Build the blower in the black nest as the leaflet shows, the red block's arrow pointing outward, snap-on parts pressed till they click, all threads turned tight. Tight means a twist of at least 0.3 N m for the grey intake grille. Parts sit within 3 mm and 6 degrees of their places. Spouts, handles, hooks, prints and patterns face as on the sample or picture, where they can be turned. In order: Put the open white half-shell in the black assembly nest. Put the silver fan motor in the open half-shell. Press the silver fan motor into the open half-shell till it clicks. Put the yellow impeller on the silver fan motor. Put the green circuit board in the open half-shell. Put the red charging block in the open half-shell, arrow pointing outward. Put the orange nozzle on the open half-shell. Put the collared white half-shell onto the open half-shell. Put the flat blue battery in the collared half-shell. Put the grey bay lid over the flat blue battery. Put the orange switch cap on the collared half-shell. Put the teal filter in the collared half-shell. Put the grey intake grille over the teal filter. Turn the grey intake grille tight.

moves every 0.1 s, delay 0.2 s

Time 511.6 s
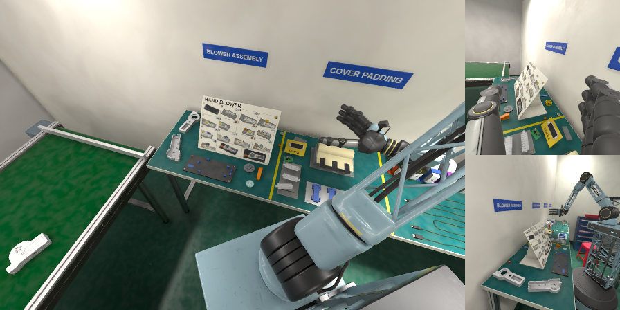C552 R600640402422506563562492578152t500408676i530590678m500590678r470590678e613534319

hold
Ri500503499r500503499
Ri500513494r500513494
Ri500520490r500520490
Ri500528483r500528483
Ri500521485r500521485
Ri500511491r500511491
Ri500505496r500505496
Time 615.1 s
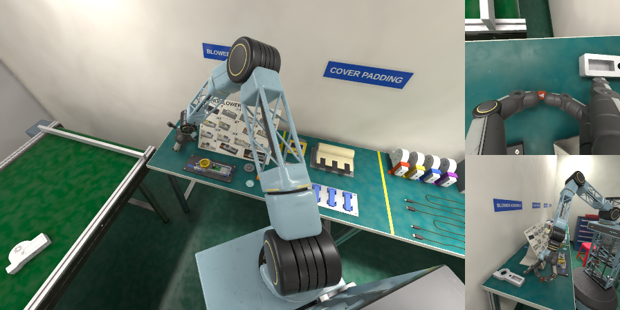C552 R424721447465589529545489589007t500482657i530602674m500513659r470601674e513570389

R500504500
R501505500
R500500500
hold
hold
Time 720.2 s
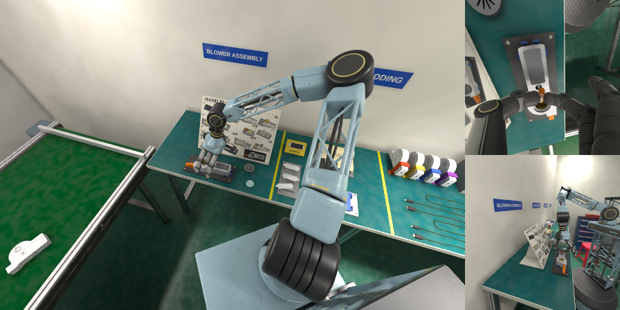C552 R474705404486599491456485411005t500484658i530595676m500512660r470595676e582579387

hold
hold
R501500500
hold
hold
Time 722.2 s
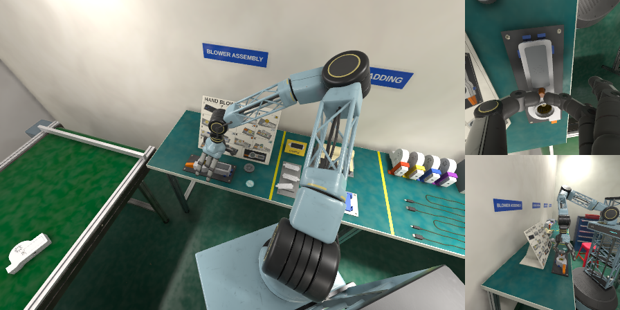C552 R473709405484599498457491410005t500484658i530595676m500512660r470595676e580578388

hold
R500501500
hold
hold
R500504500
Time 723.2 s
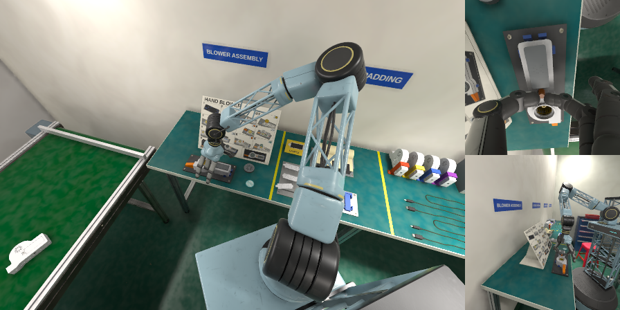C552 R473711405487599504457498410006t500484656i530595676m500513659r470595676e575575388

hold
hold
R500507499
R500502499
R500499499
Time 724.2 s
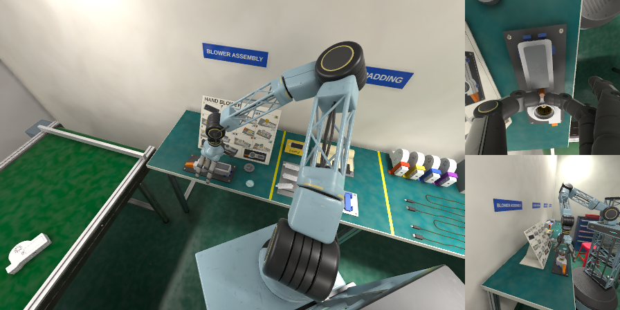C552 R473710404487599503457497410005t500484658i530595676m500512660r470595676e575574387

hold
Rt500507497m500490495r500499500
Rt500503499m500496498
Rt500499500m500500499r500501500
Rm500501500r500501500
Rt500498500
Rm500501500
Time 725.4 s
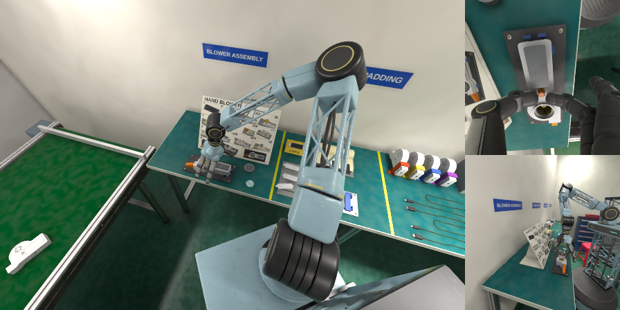C552 R473710404487599503457497410013t500480658i530606671m500517661r470607671e575574387

R500498500i500515489r500511492
R500494500r500511491e504499498
R500487500i500507495
R501482499500499499500r500503497
R506478497501494497500
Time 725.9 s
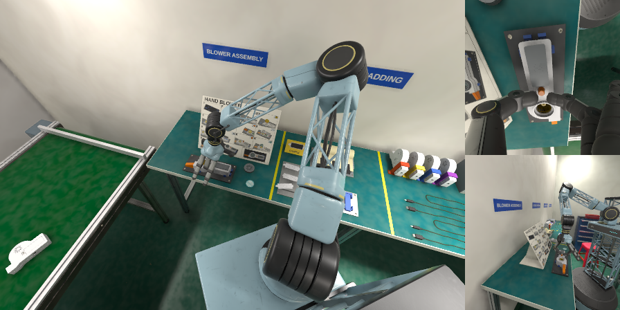C552 R473706404487599503457497410013t500480658i530624658m500517661r470620661e576573386

R512479493502487495500i500502498r500503497
R525487486502480492500i500502498
R535498479502475489500e507487490
R543505475502472487500r500503497e508488490
R546507473501471486500i500503497r500503497e507489490
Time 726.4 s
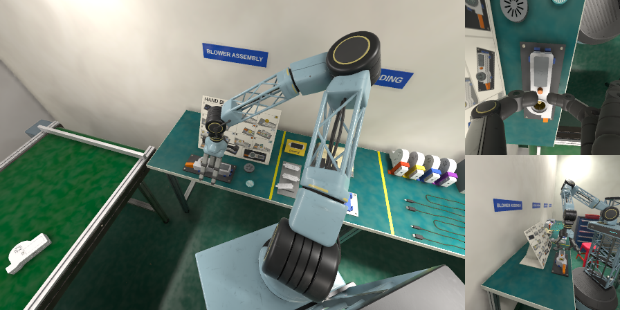C552 R484700398498600505487505401013t500480658i530623659m500517661r470619662e579565381

R548507472500471486500r500503497
R548507472498471486500r500503497
R546508474497472486500
R542509477497474487500r500505496
R532512484497480489500r500506495e499502502
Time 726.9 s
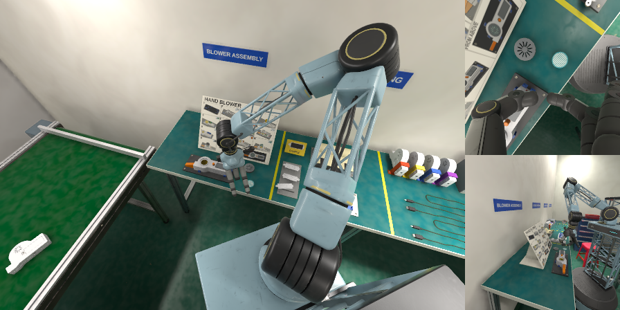C552 R509704385517598508538501407014t500480658i530623659m500517661r470616665e583558375

R521515491497487493500r500505496e498509507
R511516497498494496500r500505496e497511509
R505512499r500505496e497509507
R502506499500499499500r500505496
R501502500
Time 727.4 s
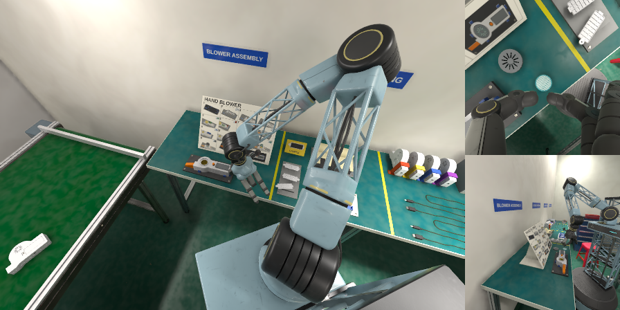C552 R517710382524597509553495415014t500481658i530623659m500517661r470622660e582561377

hold
hold
R500502500t500499500m500501500r500502498
R501504500t500496500m500504500
R501505500500501500500t500492500m500508500
R502504500t500489500m500510499r500503497
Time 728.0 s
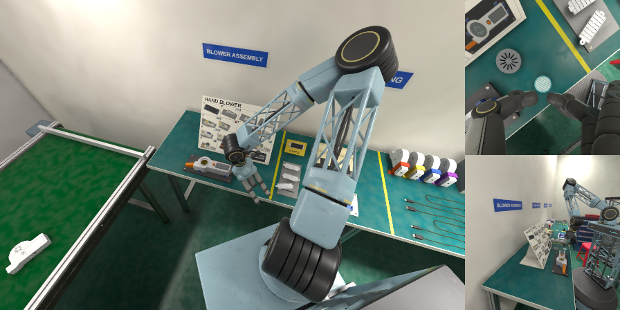C552 R517711382524597509553495416016t500480658i530623659m500518661r470623659e582562378

R501505500t500488501m500511499
R501505499t500489501m500510500
R501505499m500507500
R501504500t500496499
R502505500t500498500
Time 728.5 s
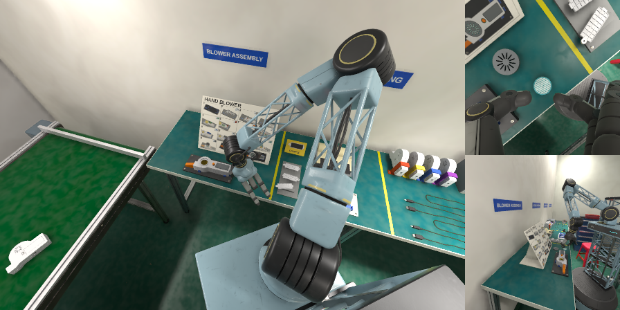C552 R518714382525597509552495415044t500465659i530623659m500533660r470622659e582564379

R502505500t500499500
R502505500
R501505500
R501505500
R501505500
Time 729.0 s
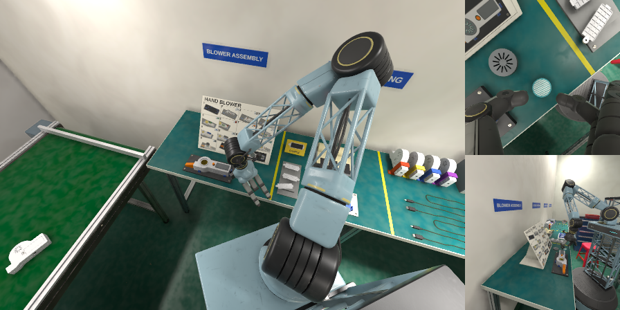C552 R519716382525597509552495415048t500463658i530623659m500534660r470622659e582566380

R502508500
R503512500e502512506
R504513501e503514506
R504511501e502511505
R502506501e500505502
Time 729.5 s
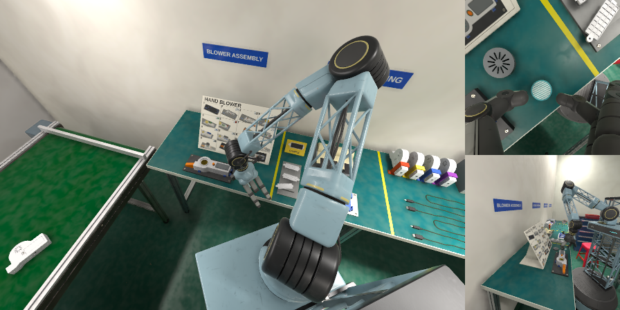C552 R520721382525597509552494415048t500463658i530623659m500534660r470622659e583571382

Re499503502
R500500500
hold
Rt500501500i500502498m500498500r500502498
Rt500504500m500495500
hold
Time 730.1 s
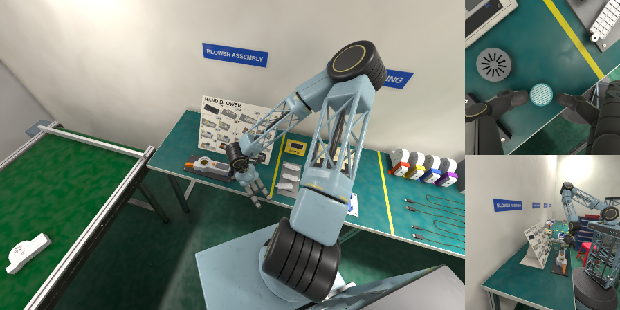C552 R520723382524597509553495415047t500464658i530622659m500534660r470622659e583572383

Rm500495500
Rt500504500m500495500
Rt500506500m500495500
Rm500495500
Rt500500499m500499500
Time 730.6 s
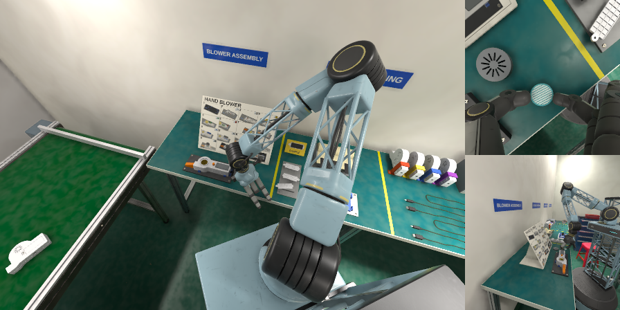C552 R520723382524597509553495415035t500469658i530622660m500527660r470621660e583572383

Rt500502498i500502498m500494497r500502498
Ri500499500r500499500
Rt500503499i500498501m500494498r500498501
Rt500504499i500498501m500493498r500498501
Ri500499500m500492497r500499500
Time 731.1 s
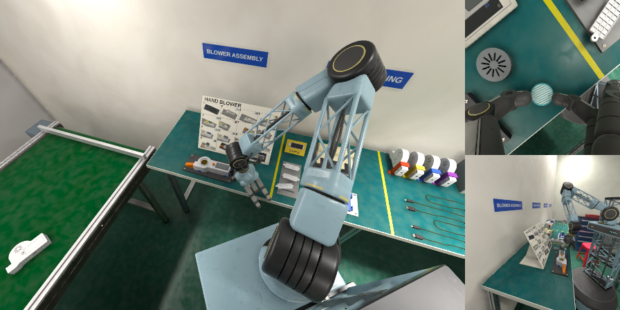C552 R520723382524597509553495415034t500469658i530616665m500526660r470616665e583572383

Rt500505498i500501499r500501499
Rt500506498i500501499m500490496r500502499
Ri500502499r500502499
Rt500507498i500501499m500489496r500501499
Ri500501499m500488495r500498501
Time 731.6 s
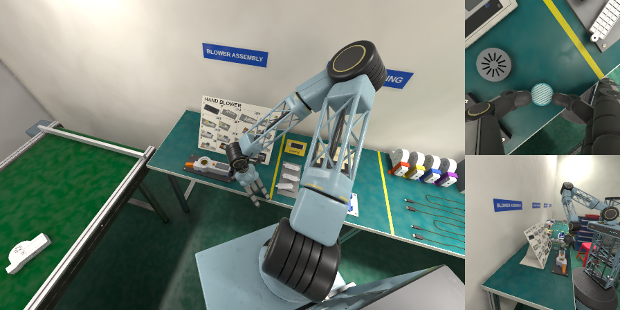C552 R520723382524597509553495415034t500469658i530610669m500526660r470613667e583572383

Rt500508497i500499501m500487494r500498501
Ri500494503r500499500
hold
hold
R500498500i500493504r500505497
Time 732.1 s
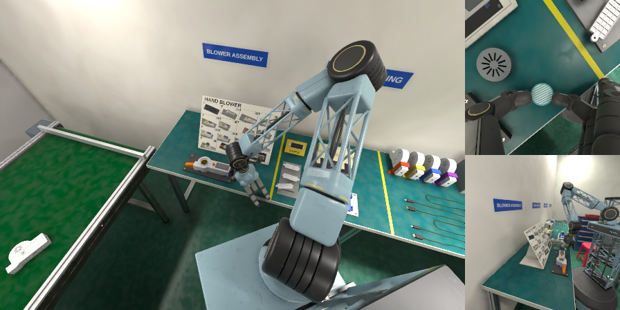C552 R520723382524597509553495415034t500469658i530605671m500526660r470603673e583572383

R500493500i500491504r500505497
R500484500
R497475501i500495502e500480488
R488467505500499500500e495475487
R477463509500497500500e488474488
